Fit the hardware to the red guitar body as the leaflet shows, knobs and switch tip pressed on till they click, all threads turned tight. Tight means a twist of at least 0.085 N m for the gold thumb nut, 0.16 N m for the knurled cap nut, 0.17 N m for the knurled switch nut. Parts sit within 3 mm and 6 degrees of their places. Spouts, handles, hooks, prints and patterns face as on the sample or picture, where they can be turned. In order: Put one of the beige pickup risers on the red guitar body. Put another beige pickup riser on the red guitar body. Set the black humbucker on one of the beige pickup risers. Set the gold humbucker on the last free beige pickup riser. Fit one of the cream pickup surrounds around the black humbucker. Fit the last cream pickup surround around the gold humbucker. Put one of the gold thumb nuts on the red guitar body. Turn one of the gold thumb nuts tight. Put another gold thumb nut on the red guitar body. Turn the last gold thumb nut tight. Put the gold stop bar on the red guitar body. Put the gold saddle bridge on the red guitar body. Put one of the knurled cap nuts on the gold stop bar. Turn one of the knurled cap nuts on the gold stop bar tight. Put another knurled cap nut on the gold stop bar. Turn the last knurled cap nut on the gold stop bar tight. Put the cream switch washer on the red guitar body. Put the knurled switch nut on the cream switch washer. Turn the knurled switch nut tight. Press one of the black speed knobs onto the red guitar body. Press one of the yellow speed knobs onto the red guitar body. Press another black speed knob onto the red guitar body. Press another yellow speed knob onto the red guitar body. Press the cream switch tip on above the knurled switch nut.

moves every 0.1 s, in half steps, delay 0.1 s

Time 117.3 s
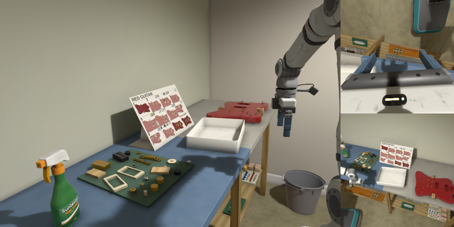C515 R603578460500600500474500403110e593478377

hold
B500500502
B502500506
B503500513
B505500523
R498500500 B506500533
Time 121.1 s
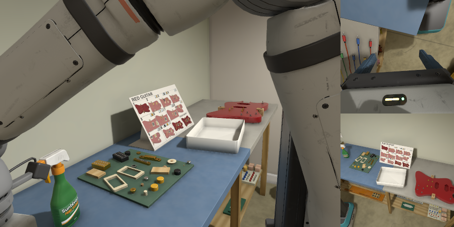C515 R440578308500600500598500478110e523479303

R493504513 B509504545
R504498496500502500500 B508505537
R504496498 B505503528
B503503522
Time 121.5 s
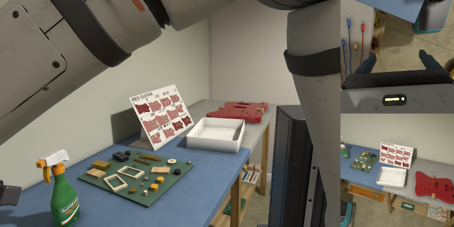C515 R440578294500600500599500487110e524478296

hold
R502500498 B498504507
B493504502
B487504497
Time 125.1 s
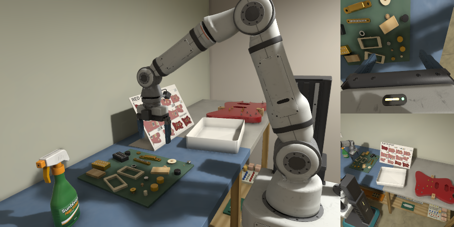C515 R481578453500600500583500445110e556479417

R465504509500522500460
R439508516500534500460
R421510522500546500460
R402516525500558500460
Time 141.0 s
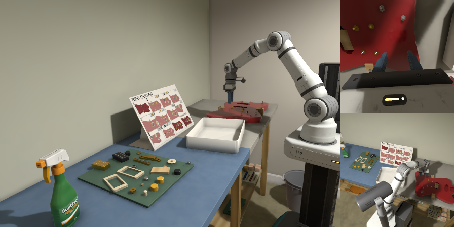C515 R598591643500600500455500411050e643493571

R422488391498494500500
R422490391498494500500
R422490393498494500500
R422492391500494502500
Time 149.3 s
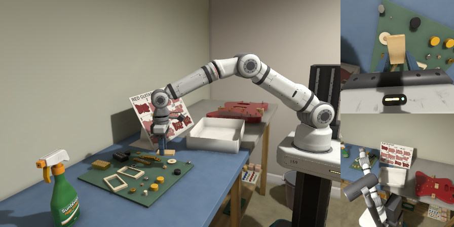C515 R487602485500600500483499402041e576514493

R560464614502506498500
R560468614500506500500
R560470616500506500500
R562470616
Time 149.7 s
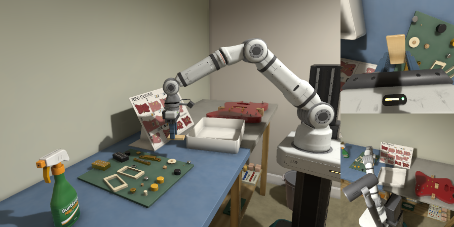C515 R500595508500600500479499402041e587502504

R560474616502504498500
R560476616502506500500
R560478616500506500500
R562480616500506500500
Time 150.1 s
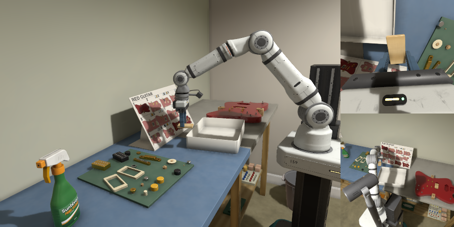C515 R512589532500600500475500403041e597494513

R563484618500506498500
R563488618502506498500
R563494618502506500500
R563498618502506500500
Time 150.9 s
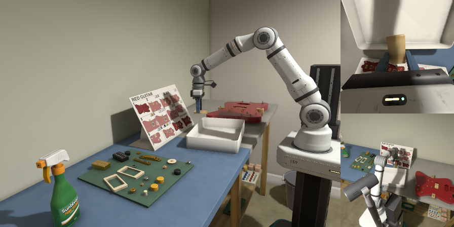C515 R538586580500600499468500405041e609491532

R563512618502506500500
R562514616502506500500
R560514616500506500500
R560514616500506500500
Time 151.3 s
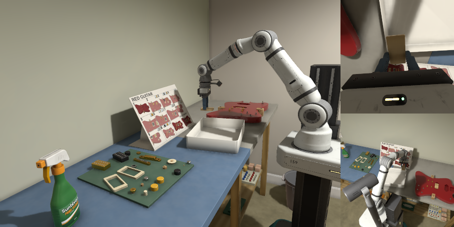C515 R551589603500600500464500407041e613494543

R561514618
R562516616502504498500
R560514610502506498500
R553512600502506500500
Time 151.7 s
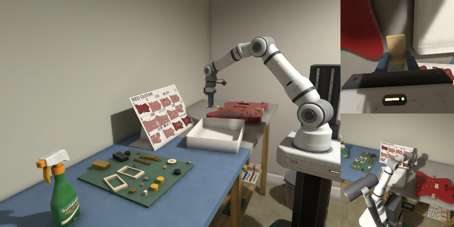C515 R564592627500600499461499408041e615501556

R542510581
R530508558500502500500
R516504531
hold
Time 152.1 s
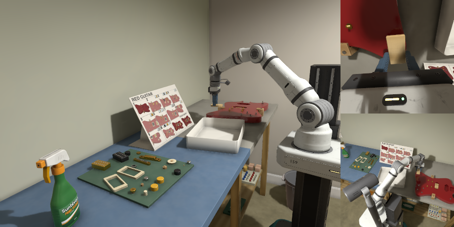C515 R573594644500600500458500409041e618509567

hold
hold
R500500500
hold
B498500500
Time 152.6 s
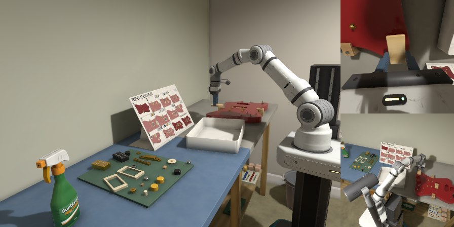C515 R574594646500600500458500409041e618510568

B493500499
B486500497
B479500494
B472500491
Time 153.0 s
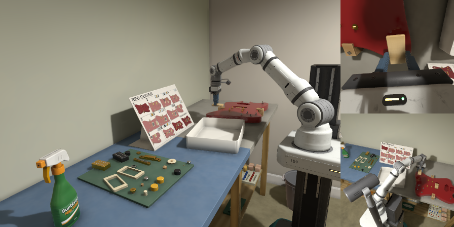C515 R576594648500600500458500409041e620510570

B465501488
B459501487
B455501486
B452501486
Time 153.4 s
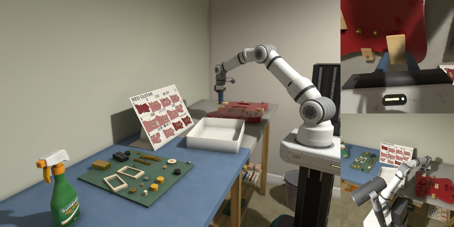C515 R588594660500600500456500410041e630510581

B450502486
B449502486
B449502488
B451502489
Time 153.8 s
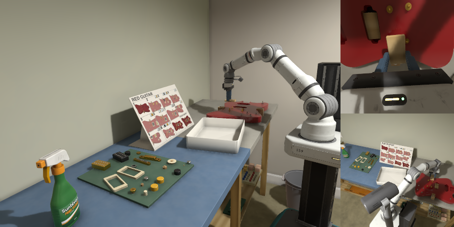C515 R607594679500600500452500412041e646510598

B453503492
B457503493
B462503497
B469504501
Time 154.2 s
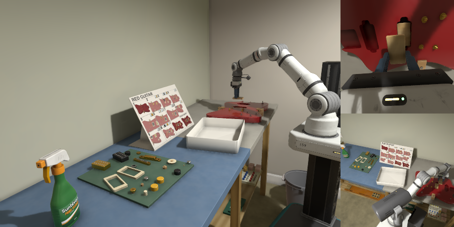C515 R626594696500600500449500414041e662510614

B476504503
B483504505
B491504506
hold
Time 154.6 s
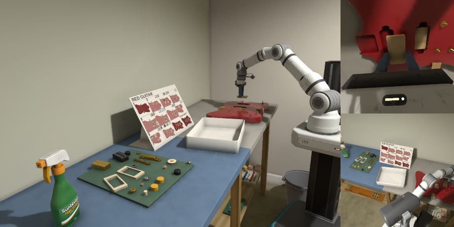C515 R636594704500600499447499415041e670510622

hold
hold
hold
hold
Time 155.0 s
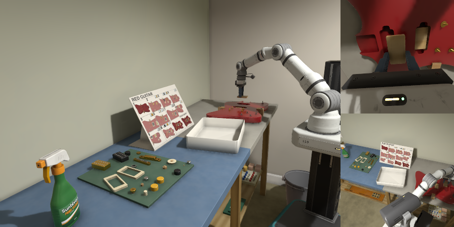C515 R636594704500600500448500415041e670510622

hold
R509510511 B500500500
R518522523
R522530528
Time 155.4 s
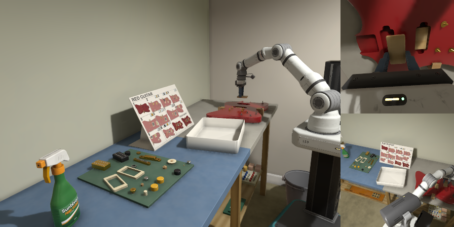C515 R636595705500600500448500415041e670510622

R518530525
R511520513502500500500
R504508506
hold
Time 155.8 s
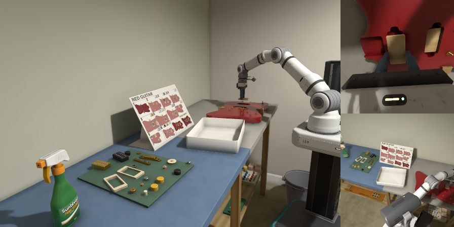C515 R640601710500600500448500415041e671515626

R500498500
R500502500
R500512500
R500524500
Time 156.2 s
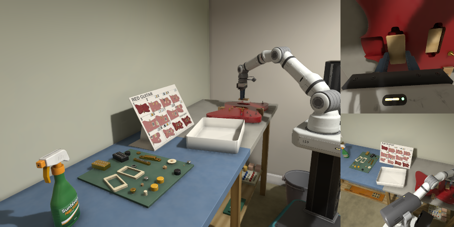C515 R640601710500600500448500415041e671514626

R500536500
R500540500
R500538500
R500528500
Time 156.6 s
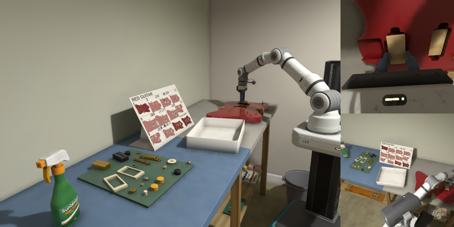C515 R640607710500600500448500415041e671517628

R500514500
hold
hold
hold
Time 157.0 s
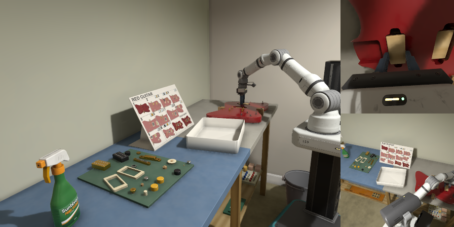C515 R640611710500600500448500415041e671518628

R500500500500500500510
R500500500500500500506
hold
hold
hold
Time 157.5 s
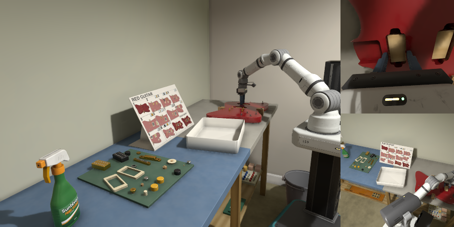C515 R640611710500600500448500415047e671518628

hold
R500480500
R498460498
R489432491500508500500
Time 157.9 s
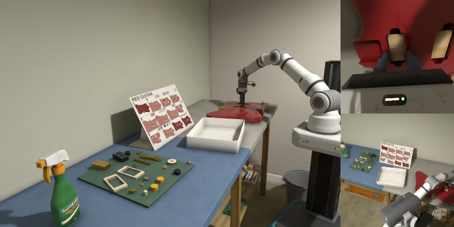C515 R640609710500600500448500415047e671518628

R478420479500518500500
R455418459500528500500
R431428437500532500500
R412448422500532500500
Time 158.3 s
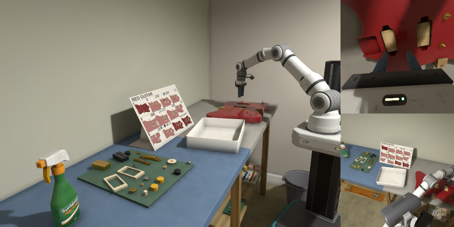C515 R634593704500600500436500423047e670511623

R408468416500532500500
R410490420498530500500
R418504426498528500500
R434510441498522500500
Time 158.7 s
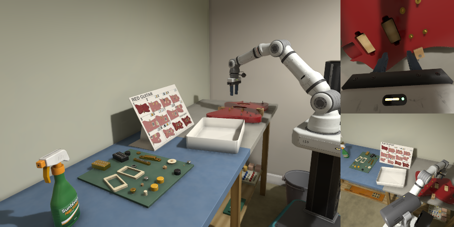C515 R615588688500600500421500439047e663504612

R451508455500518500500
R474504476
hold
hold
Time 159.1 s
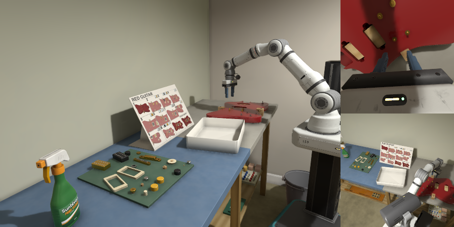C515 R607590680501600500415501447047e659503608

hold
hold
hold
B503500501
B512500505
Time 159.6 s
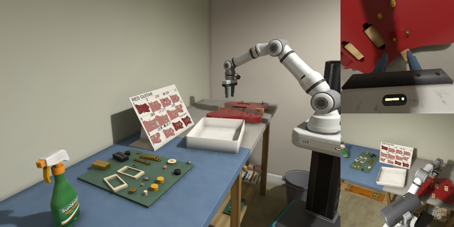C515 R607589680500600500415500447047e659503608

B525500512
R494500494500500500500 B537500519
B545500524
B549500528
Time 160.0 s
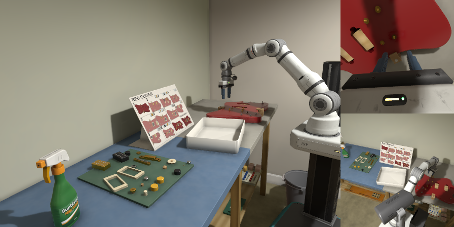C515 R596589669500600500417500445047e651503600

B549500531
B544500531
B536500529
B524500524
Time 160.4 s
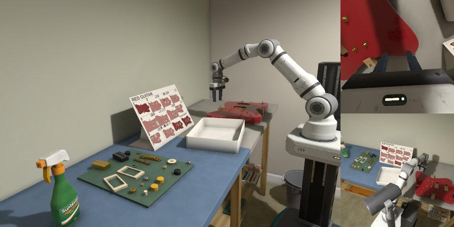C515 R576589650500600500420500441047e635503584

B512500516
B506501510
B508501508
R500498500 B514501507
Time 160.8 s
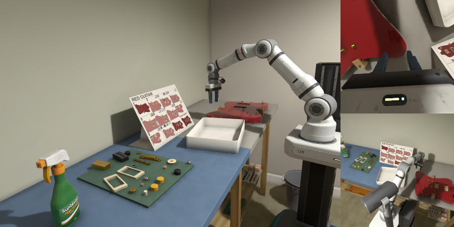C515 R570590643500600500421500438047e629503577

B520501506
R498500498 B525501505
B530500506
B536500506
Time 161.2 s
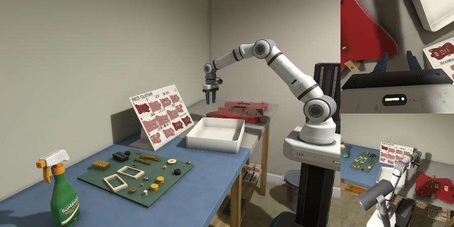C515 R563589635500600500422500437047e624503570

B541500507
B546500508
B550500509
B553500511
